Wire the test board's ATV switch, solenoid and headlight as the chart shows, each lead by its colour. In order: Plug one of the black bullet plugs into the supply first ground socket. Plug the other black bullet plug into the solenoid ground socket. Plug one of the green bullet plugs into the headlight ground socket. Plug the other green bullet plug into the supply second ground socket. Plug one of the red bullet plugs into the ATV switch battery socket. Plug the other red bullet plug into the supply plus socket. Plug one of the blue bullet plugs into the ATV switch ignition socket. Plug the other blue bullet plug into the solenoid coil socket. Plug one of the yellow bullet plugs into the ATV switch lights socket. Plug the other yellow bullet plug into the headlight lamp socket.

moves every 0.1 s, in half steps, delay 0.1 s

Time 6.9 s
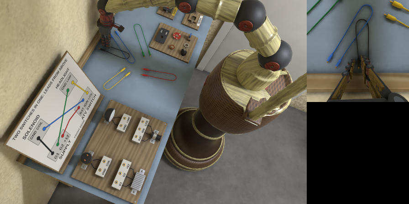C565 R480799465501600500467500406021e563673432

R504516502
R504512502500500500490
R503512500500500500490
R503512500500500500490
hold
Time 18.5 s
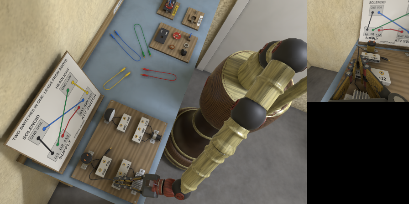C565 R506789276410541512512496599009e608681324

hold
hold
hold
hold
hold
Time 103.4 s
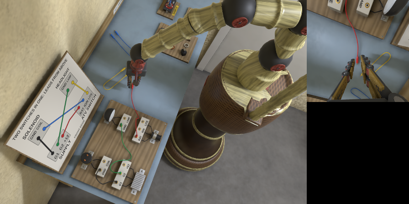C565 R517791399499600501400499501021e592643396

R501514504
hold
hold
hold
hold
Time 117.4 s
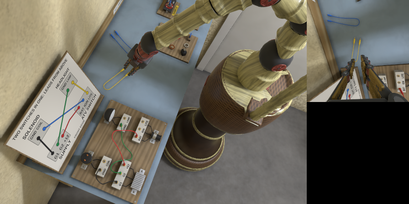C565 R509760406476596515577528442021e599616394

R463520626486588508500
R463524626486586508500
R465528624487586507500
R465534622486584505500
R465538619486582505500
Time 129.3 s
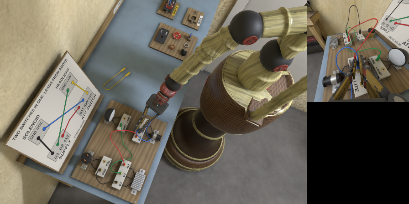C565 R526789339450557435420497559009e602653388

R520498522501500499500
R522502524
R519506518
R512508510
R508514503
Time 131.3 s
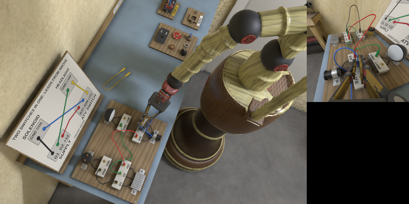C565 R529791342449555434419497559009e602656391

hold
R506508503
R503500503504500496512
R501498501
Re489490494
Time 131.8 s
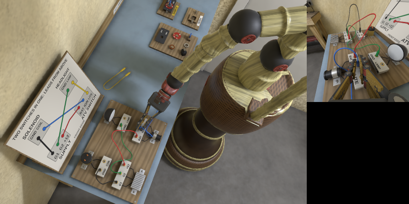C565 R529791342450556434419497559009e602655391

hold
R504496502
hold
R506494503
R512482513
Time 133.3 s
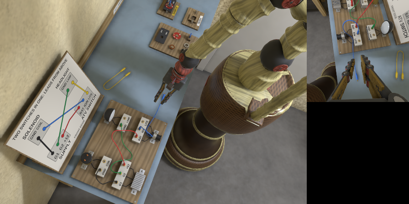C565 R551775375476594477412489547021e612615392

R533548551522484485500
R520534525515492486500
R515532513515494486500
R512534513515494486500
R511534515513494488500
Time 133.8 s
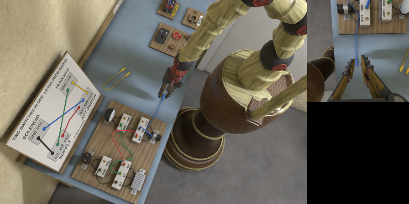C565 R557787385490599491406494535021e593616392

R509524513507496490500
R508516509505498493500
R505508506504500496500
R506510503504500496500
R506512503504500496500
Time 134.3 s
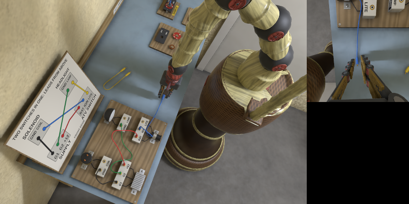C565 R558792387498600498405499532021e577619390

R507512502
hold
hold
R506498503
hold
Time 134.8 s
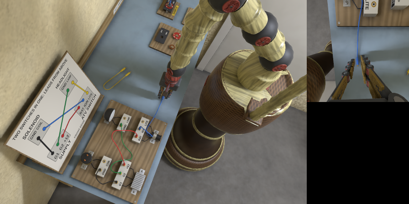C565 R558794387499600499405500532021e573621389

hold
hold
hold
R507500502
R510502502
hold
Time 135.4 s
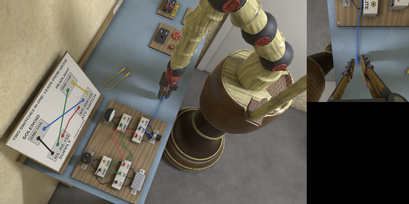C565 R558794387499600499405499532021e573621389

hold
hold
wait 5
R504506499
R506514497
R507520499
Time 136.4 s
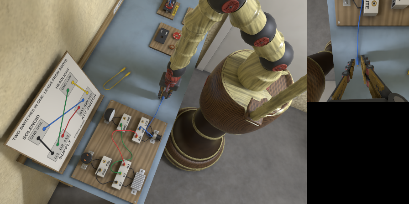C565 R558795387499600499405500532021e572621389

R508522500
R508526500
R508530500
R508526500
R514520501
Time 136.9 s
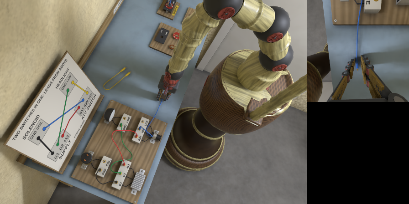C565 R558801387499600499405499532021e572627388

hold
R507504502
R507504502500500500490
R507504502500500500490
R507504502500500500490
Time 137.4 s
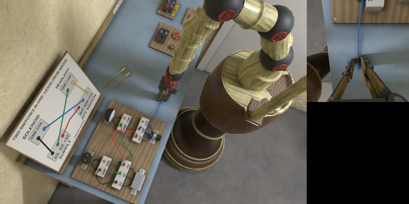C565 R558802387499600499405499532021e573629388

hold
hold
hold
R504504502500500500486
hold
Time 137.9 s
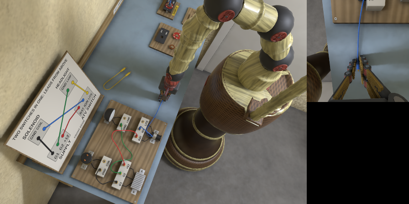C565 R559803387499600500405500532011e572630388

hold
R504502502
hold
hold
hold
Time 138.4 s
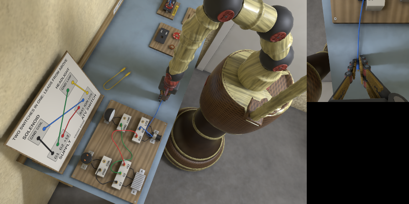C565 R559803387499600500405500532009e572630388

hold
R503480500
R500456497499500501500
R494422484493502507500
R487400471488502511500
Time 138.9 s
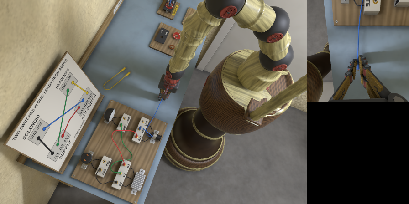C565 R557797386498600499405499533008e573626388

R472386455482504516500
R463392442478504515500
R448400428474504516500
R437408419472502517500
R426420410471502519500
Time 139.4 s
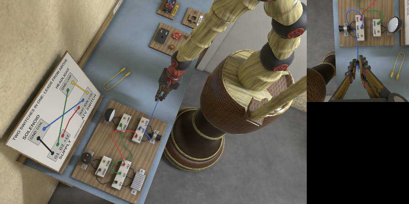C565 R547771372485597483407492536008e593606388

R422432403471504516500
R420448397470504514500
R415464393470504514500
R414482392471502513500
R414494392473502512500
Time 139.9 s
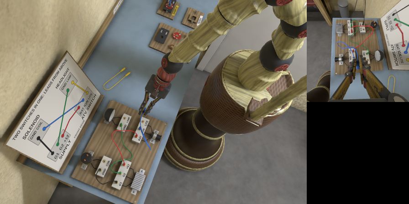C565 R526758347472588462410489541009e599605384

R415506393473502512500e439560463
R417516394473502512500
R421528399471502510500
R425538400473502509500
R432550408473502509500
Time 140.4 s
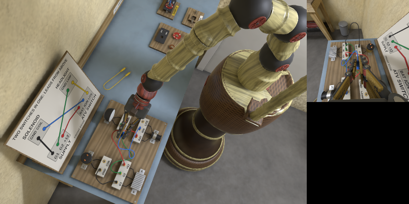C565 R504762321465575444411492544009e586620376

R436560412476500509500
R447572424477500507500
R455576433479500506500
R471568451481500503500
R483550467487500504500
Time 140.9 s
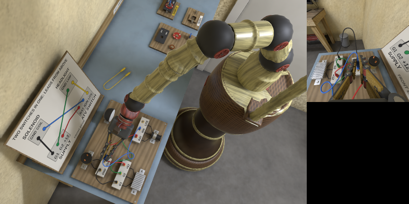C565 R488780300462560430411496545009e569649366

R494528484491500502500
R499514493
hold
hold
hold
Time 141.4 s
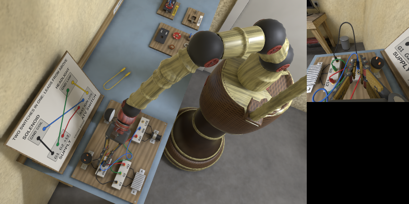C565 R487784297461557427411497545008e567655365

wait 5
R500506500
R499514499
R499516499
R499512499
R500510500
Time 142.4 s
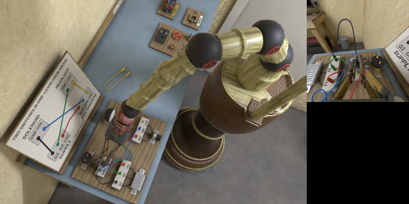C565 R487787297462557427411497545008e566657365

R501510501
R501506504
R505504509
R508502514
R510500520
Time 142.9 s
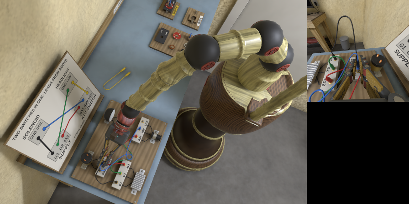C565 R487789298461556427411497545008e565659365

R513500523
R516502523
R515508522
R512510516
R508518509
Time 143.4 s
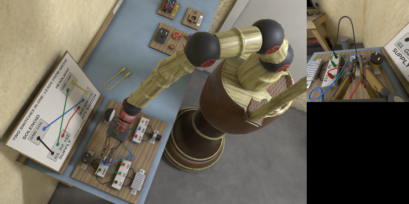C565 R488788301461555426411497545009e565658367

R507524507
R507528507
R507532507
R507526507
hold
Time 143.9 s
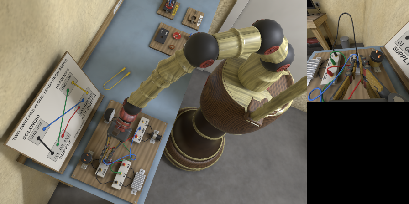C565 R489790301461555426411497545009e564660367

hold
R507526505506502497500
hold
hold
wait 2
R503512503
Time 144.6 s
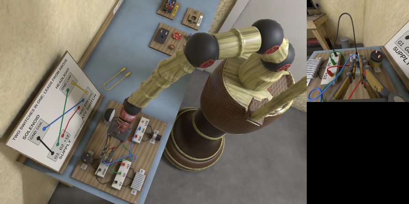C565 R489790301461554426411497545009e564661367

R500502500506502497512
R500498500
hold
hold
hold
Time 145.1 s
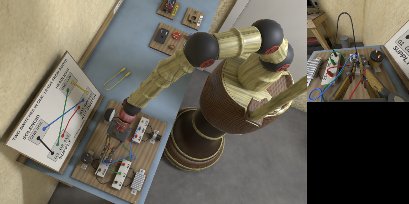C565 R488790301461556427411497545011e565659367

hold
R507492505
R512484513
R517472528
R526452549
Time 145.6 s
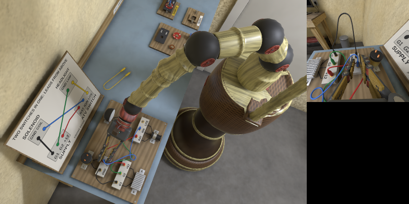C565 R489789303461557427411497546020e565658367

R535434565
R539418572504498499500
R539410570510498493500
R534396561520498490500
R530392557528500486500
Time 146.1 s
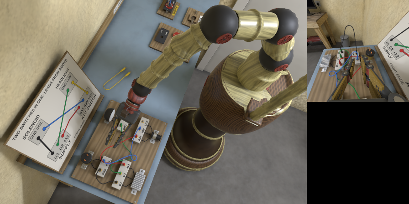C565 R497771319462561430411497545021e573640377

R521402562535502485500
R516424577539504480500
R509450595540506482500
R501478616542508483500
R499502629539510486500
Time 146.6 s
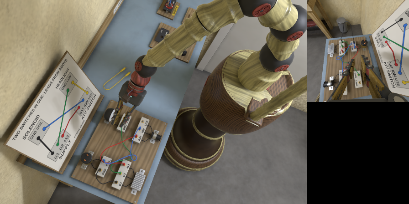C565 R502752337470583453412495547021e587614381

R497514633533512489500
R500520633524514491500
R500522633516514494500
R500526633512514495500
R500528633510516496500
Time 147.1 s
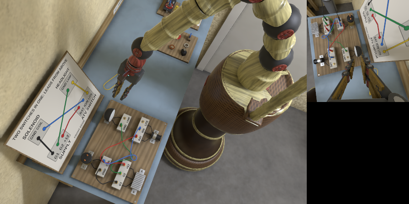C565 R501757370475593475417492555021e586610390

R500534630510516496500
R502540626510514493500
R502552620510512491500
R499560615512512489500
R501574605513512485500
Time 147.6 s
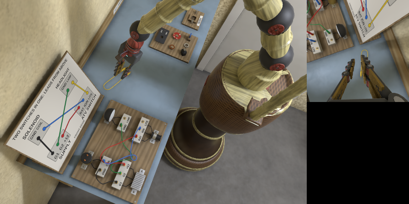C565 R501767402478596484423493564021e581616403

R500582595515510481500
R502588582516508479500
R503586565516506479500
R505574547514504482500
R503552530509504486500
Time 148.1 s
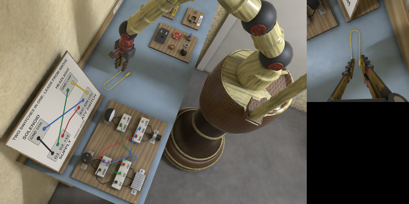C565 R501788422494600496427498568021e568632412

R502530517
R501510507504500499500
hold
hold
R503498500
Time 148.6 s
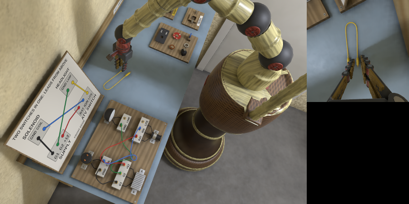C565 R501794425499600500428499569021e563639413

hold
hold
R501496501
R500494500
hold
hold
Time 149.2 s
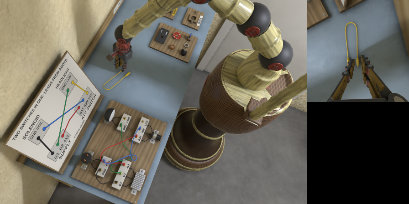C565 R501794425499600500428499569021e563640413

hold
R501496501
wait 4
R506510500499500499500
R507524502
R508534503499502499500
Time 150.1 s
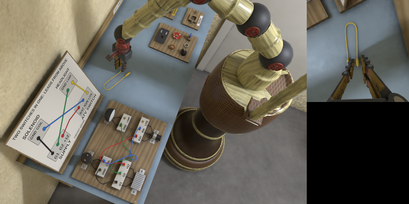C565 R501796425500600500428500569021e563640413

R506532503
R507524502
R506514500
R503504500
hold
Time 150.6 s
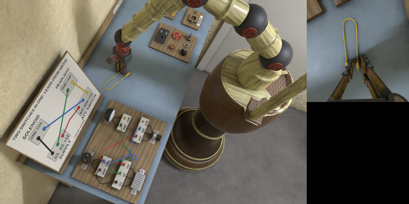C565 R501802425500600499428500570021e560645414

hold
R503504500500500500479
hold
hold
hold
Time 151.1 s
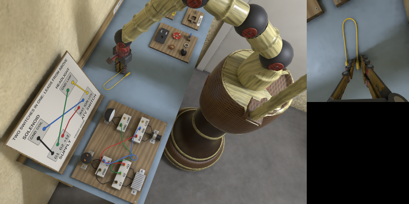C565 R501802425500600500428500570021e560646414

hold
hold
R507502499
hold
hold
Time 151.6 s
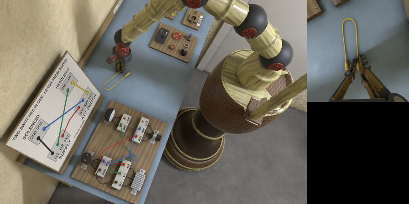C565 R501802425500600500428500570009e560646414

hold
hold
hold
R507480499499498499500
R506458497500492500500
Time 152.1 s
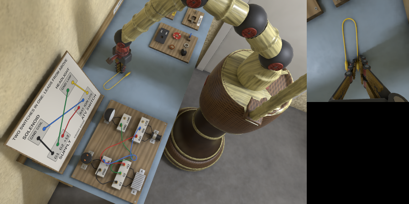C565 R501802425500600500428500570009e560646414

R502426493505464506500
R506414486512434508500
R508416482517414509500
R508430479520406507500
R508442476520404504500
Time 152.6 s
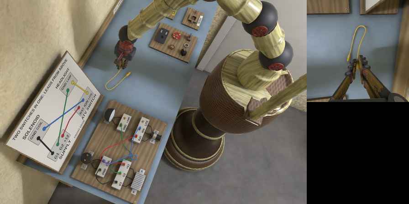C565 R502785422493599507405491529009e567632409

R508448473521404502500
R514454471523404501500
R517458468523404501500
R519464464524404500500
R520468460527406500500
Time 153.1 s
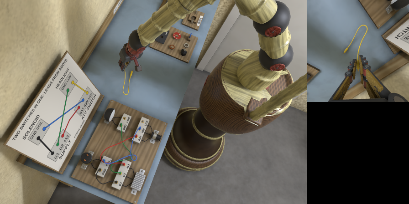C565 R504774415481597516416492446009e576620401

R523472457528406498500
R522474456528406498500
R523480454530406497500
R528486453533408497500e524492470
R530488450536408497500
